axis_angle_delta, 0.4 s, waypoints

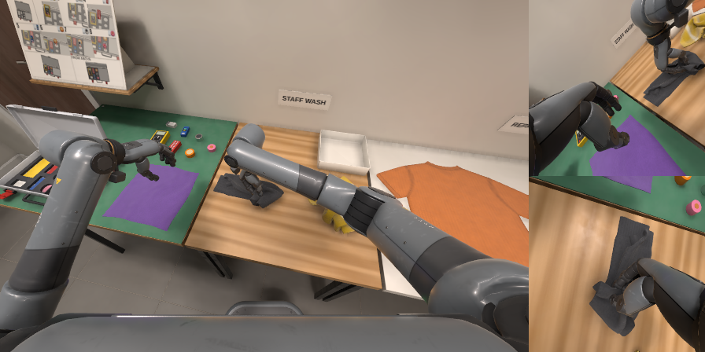R 505 18 836, -42 -49 -77, 50 58 -64, 0, tips 19 43 121, 25 59 125, 6 59 125, -13 52 121. L 500 306 974, 9 -4 -99, -87 47 -10, 44, tips 16 -17 123, 26 -77 125, 6 -77 124, -15 -77 121. Base. Head 0 53. Camera 124 0 1435, 61 0 -80, 0 -100 0

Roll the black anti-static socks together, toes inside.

right position: 0.9 1.5 -0.3; rotation: 0.00 0.01 1.00 4.6; thumb: 0.1 1.8 -0.8; index: -0.1 -1.5 -0.6; middle: 0.0 -1.0 -0.5; ring: 0.0 0.0 0.0
left position: 0.0 0.0 0.0; rotation: -0.03 0.07 -1.00 0.8; gripper: 4.4; thumb: 0.0 0.0 0.0; index: 0.0 0.0 0.0; middle: 0.0 0.0 0.0; ring: 0.0 0.0 0.0
base: 0.0 0.0 0.0
